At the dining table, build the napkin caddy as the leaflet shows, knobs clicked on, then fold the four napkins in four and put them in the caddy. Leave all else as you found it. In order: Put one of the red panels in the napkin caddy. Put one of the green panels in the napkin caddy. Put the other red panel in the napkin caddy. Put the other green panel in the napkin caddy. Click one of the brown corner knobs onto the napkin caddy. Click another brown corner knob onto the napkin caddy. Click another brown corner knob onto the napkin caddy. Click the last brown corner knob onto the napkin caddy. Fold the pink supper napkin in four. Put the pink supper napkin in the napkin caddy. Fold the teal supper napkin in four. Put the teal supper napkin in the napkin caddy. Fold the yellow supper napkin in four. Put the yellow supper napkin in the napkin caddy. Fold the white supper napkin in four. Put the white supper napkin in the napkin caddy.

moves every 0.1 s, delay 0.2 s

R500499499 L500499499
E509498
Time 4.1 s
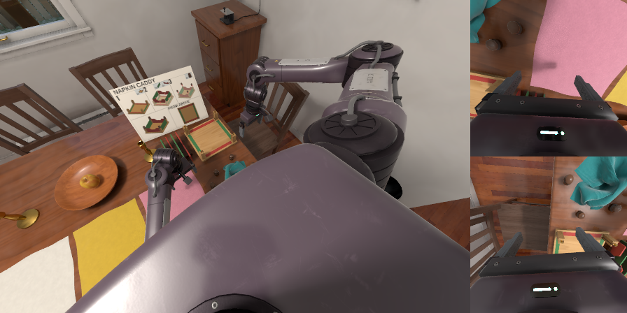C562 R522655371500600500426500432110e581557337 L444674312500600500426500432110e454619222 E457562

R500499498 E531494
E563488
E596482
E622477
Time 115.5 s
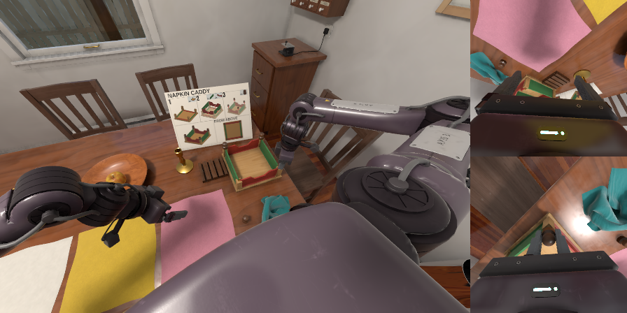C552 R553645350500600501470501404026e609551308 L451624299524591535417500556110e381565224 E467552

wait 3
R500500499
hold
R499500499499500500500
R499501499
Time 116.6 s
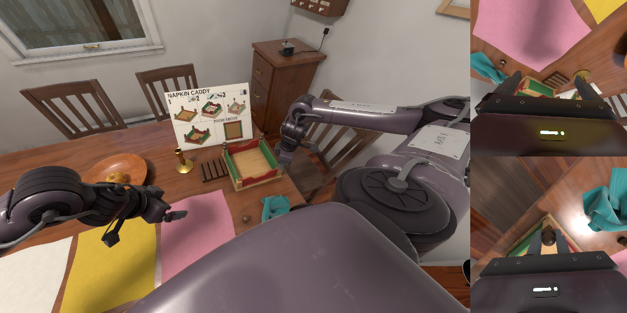C552 R553646350500600500470500404026e608552309 L451624299524591535417500556110e381565224 E467552

R500502499
R500502499
R500502499
R500501499
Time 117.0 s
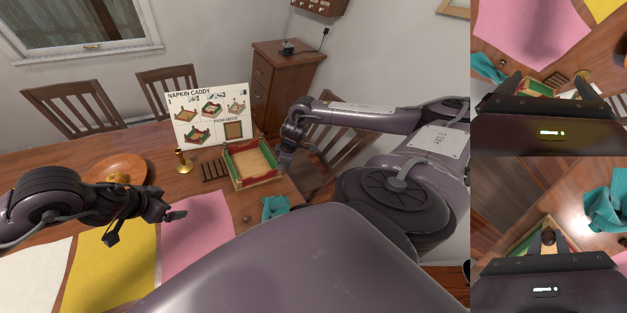C552 R553647350500600500470500404026e608552309 L451624299524591535417500556110e381565224 E467552

R500501499
R500502499
R500503499
R500499499
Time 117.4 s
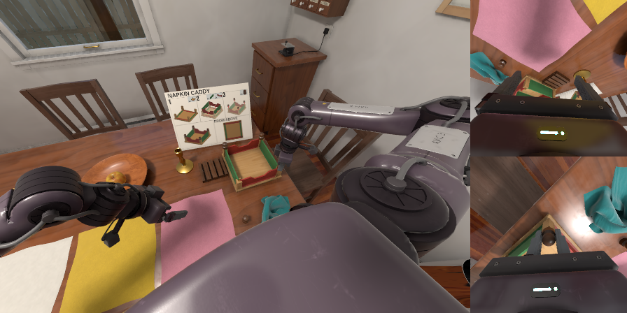C552 R553648350500600500470500404026e608552309 L451624299524591535417500556110e381565224 E467552

hold
hold
hold
hold
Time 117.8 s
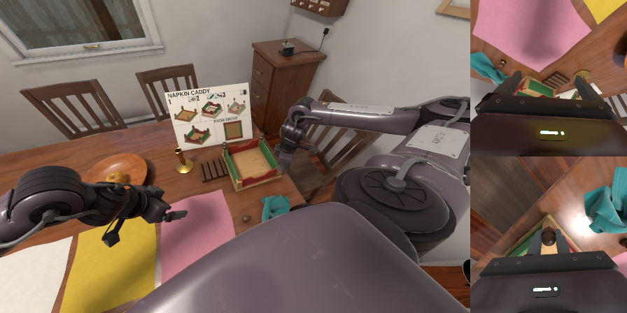C552 R553648350500600500471500404026e608552309 L451624299524591535417500556110e381565224 E467552

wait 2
R499501499
R499504498
R499506498
R500508499
R500508499
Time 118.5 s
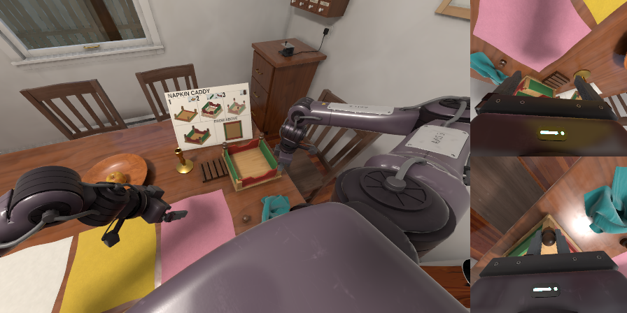C552 R553648351500600500470500404026e608552310 L451624299524591535417500556110e381565225 E467552

R500508499
hold
R500508499
R500508499
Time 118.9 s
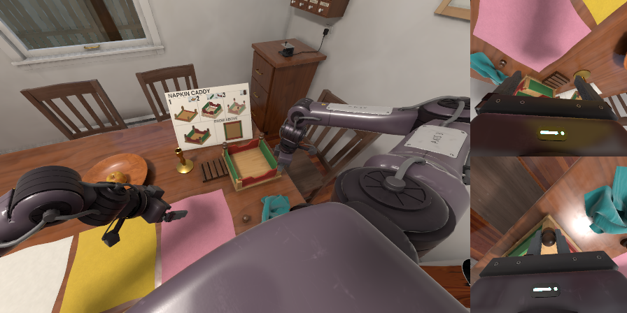C552 R554649351500600500470500405026e608552310 L451624299524591535417500556110e381565225 E467552

R500508499
R500509499
hold
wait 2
R500510499
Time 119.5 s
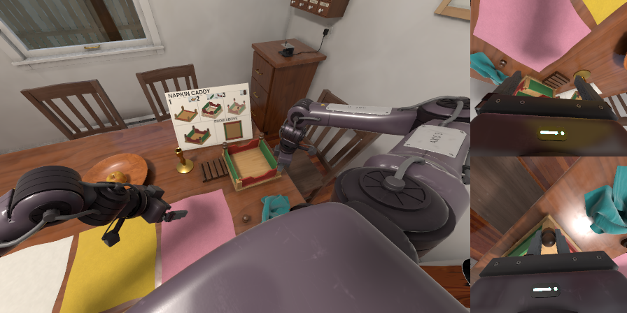C552 R554649351500600500470500405026e607552311 L451624299524591535417500556110e381565226 E467552

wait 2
R500503500
R500505499
R500504499
R500503499
R500501499
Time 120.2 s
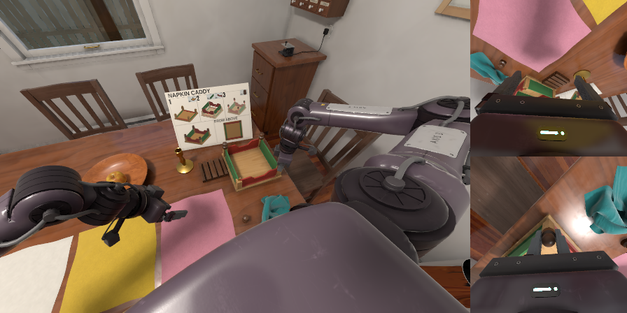C552 R553649351501600500470500404026e608552310 L451624299524591535417500556110e381565225 E467552

R500500499
R500499499
R500498499
hold
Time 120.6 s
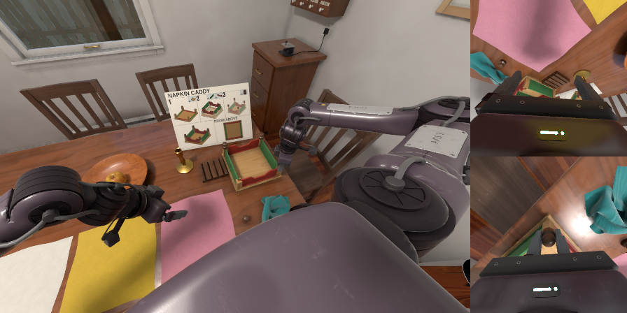C552 R553649350500600500470500404026e608552309 L451624299524591535417500556110e381565224 E467552

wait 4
R499497498
hold
R500496499
R500496499
hold
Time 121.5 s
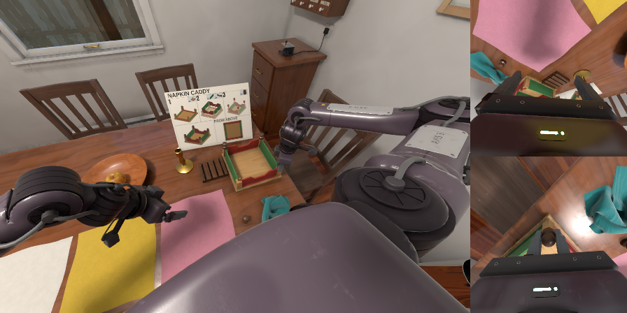C552 R553649350500600499470500404026e608552309 L451624299524591535417500556110e381565224 E467552

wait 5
R500499499
R500500499
R500500498500499500518
hold
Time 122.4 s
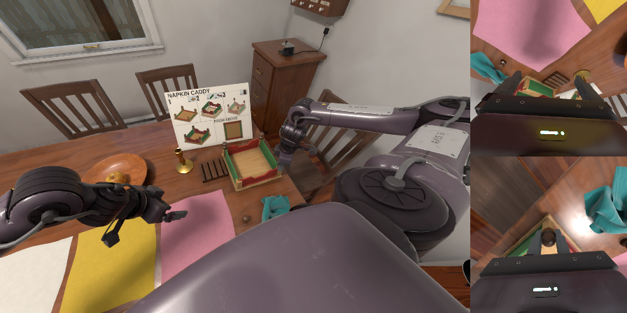C552 R553649350500600500471500404026e608552309 L451624299524591535417500556110e381565224 E467552

R499499498500500500500
hold
hold
R500499499
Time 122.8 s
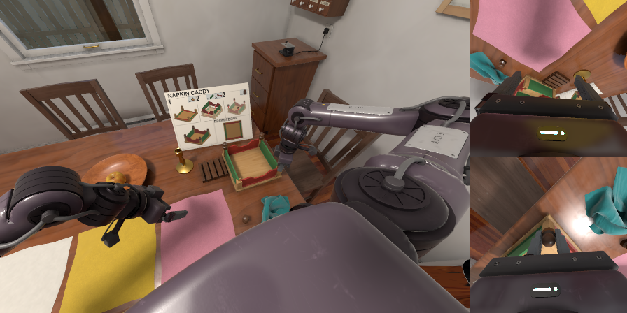C552 R553649350500600500471500404026e608552309 L451624299524591535417500556110e381565224 E467552

hold
hold
hold
R500494499
R499488498
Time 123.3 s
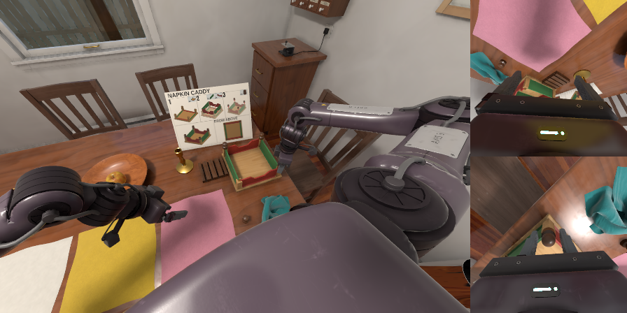C552 R553649350500600500471500404044e608552309 L451624299524591535417500556110e381565224 E467552

R498479497
R496474493
R486480481500501500500
R477491469500502500500
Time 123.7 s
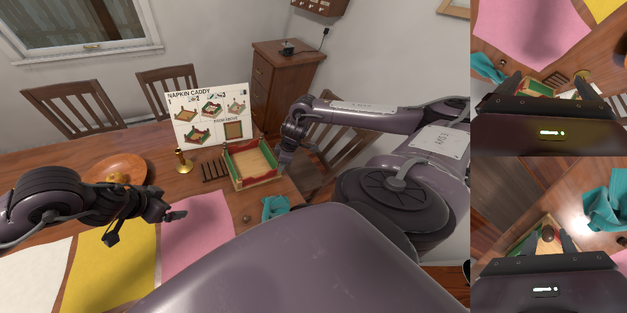C552 R553642350500600500471500404044e609551307 L451624299524591535417500556110e381565224 E467552

R473497463500502500500
R471499462500502500500
R471499462
R472499462500501500500
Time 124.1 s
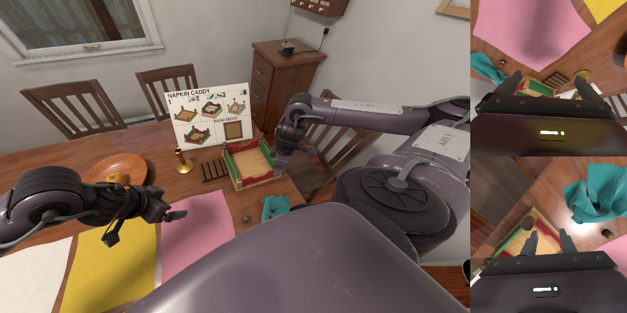C552 R543639337500600500468500405044e607552310 L451624299524591535417500556110e381565224 E467552

R472499463500502500500
R471500463500502500500
R471500462499502500500e469508529
R471499462499502501500e462502530
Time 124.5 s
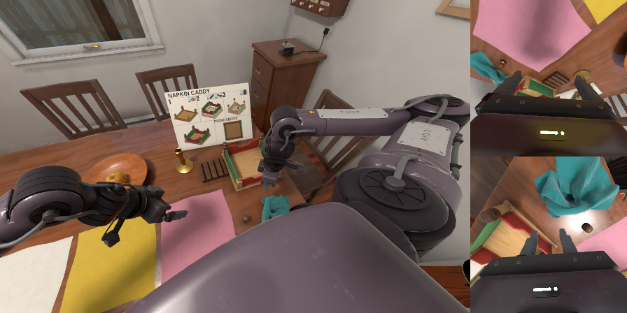C552 R530639321500600501466501406044e599556319 L451624299524591535417500556110e381565225 E467552

R472500463500502500500e456502532
R473504465500502500500e449506529
R479511472e457506521
R487518481e469503513
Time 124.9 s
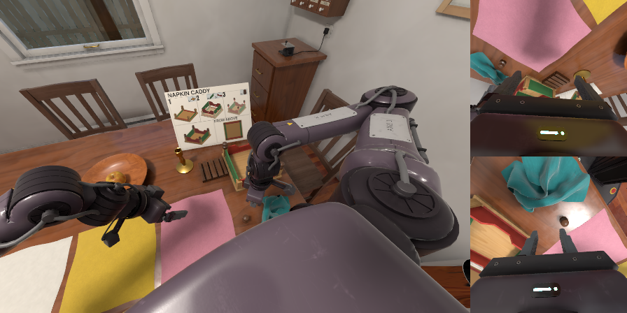C552 R518639304500600500464500407044e580558333 L451624299524591535417500556110e381565224 E467552

R495522490e481501506
R499524496500501500500e491502504
R500524499e497507501
R500522500e500509500
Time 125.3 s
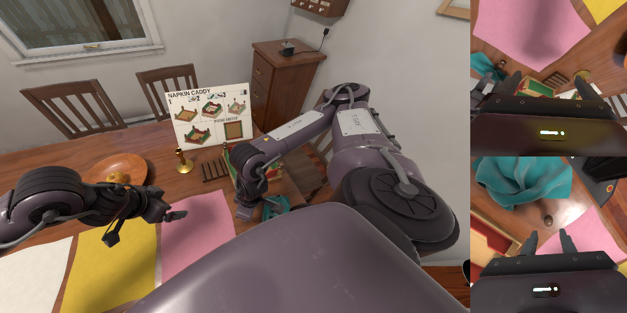C552 R513648298500600500463500407044e570559337 L451624299524591535417500556110e382565224 E467552

R500515499e500507500
R500509499e501505500
R500504499e501502500
Re501499501
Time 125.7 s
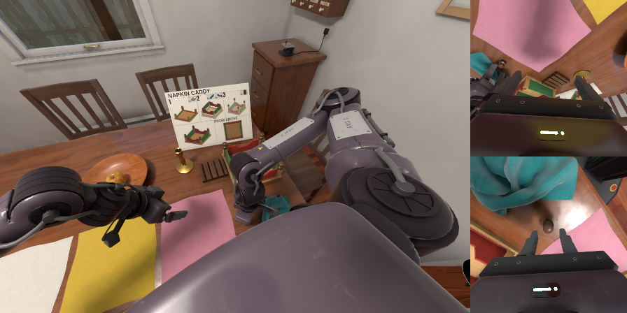C552 R513656298500600500462500407044e570562336 L451624299524591535417500556110e381565224 E467552

hold
hold
R500501499
R500503499
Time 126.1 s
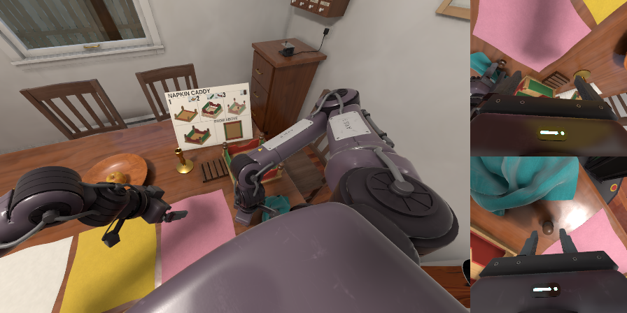C552 R513657298500600500462500407044e570562336 L451624299524591535417500556110e381565224 E467552

R501507499
R501510499
R501512499
R501512499
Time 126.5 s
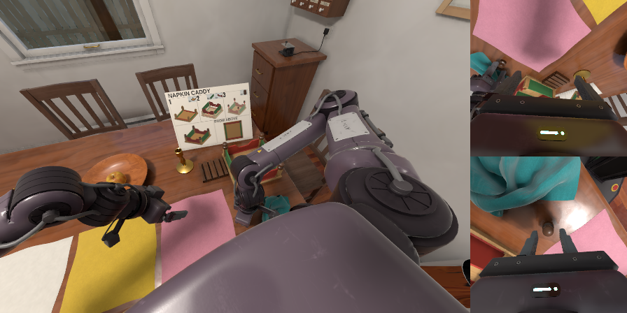C552 R513660298500600500462500407044e570564336 L451624299524591535417500556110e381565224 E467552

R500511499
R500510499
R500508499500499501500
R500505499
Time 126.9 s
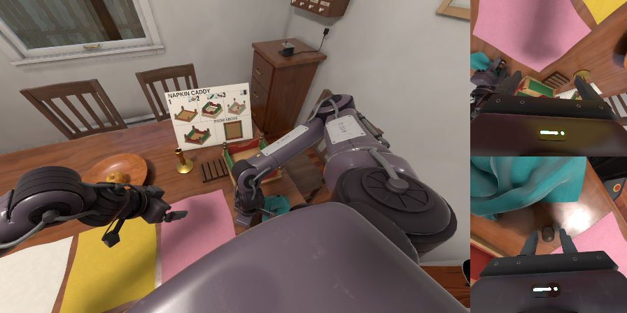C552 R513665298500600500462500407044e569566336 L451624299524591535417500556110e381565224 E467552

hold
hold
R501499499500500500460
R501499500500500500460
R500500500500500500460
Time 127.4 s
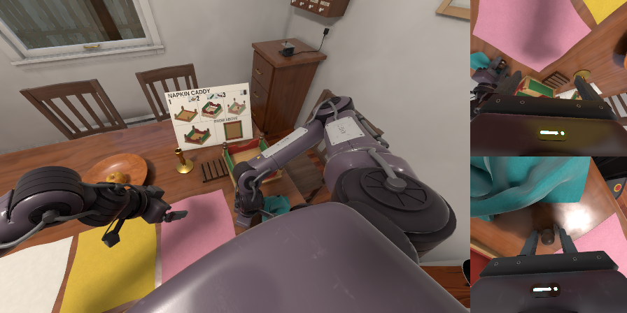C552 R513667298499600500463500407044e570567335 L451624299524591535417500556110e381565224 E467552

R500500499
R500499499500500500461
R500499499
hold
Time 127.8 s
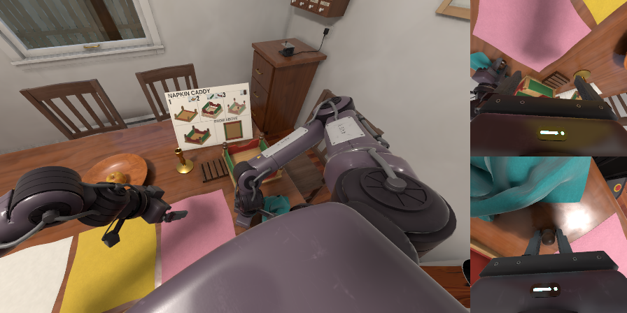C552 R513667298500600500463500407027e570567335 L451624299524591535417500556110e381565224 E467552

hold
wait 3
R501494499
R501486499
R500475499
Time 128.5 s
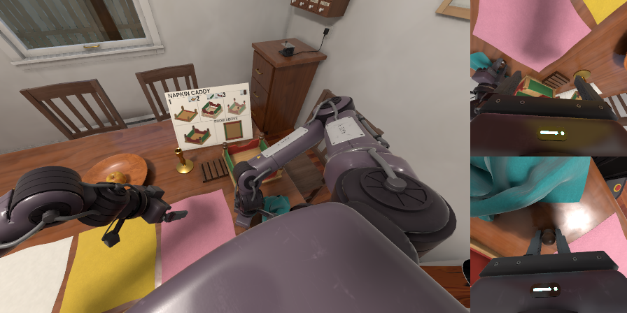C552 R513666298500600500463499407027e570567335 L451624299524591535417500556110e382565224 E467552

R500465499e499482503
R500459500e498477503
R499458503e499468504
R498465516500502499500e502463502
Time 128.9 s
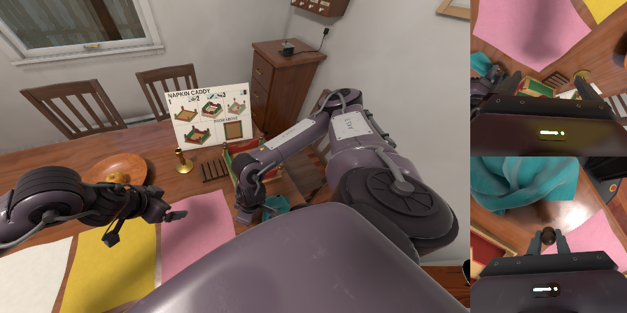C552 R513651298499600500463500407027e571559336 L451624299524591535417500556110e381565224 E467552

R495474530500503499500e509471497
R493486541500503500500e513487494
R492496547501503500500e511495496
R492499548501504500500e504498498
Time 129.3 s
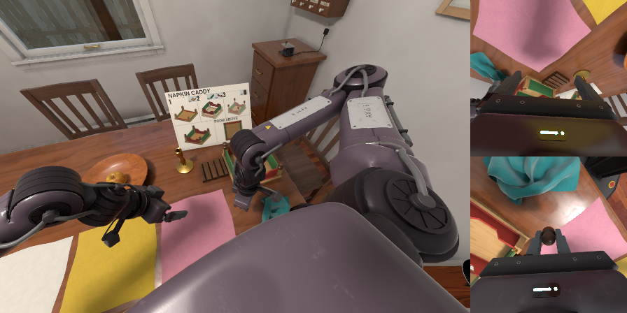C552 R511640310500600500460500408027e575547335 L451624299524591535417500556110e382565225 E467552

R492500546500504500500e500497500
R494503538500503500500
R496506527
R498508513501501500500
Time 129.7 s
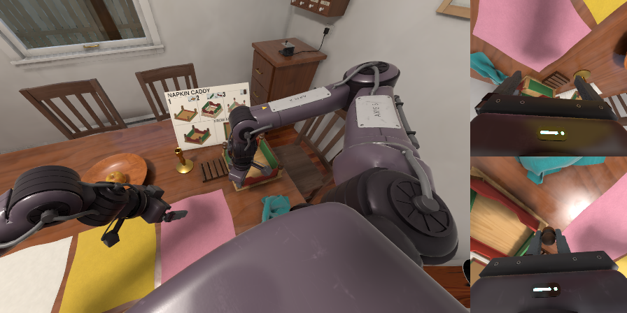C552 R507640330500600499455500411027e576546334 L451624299524591535417500556110e381565224 E467552

R499508503
R500506499
R500504499
hold
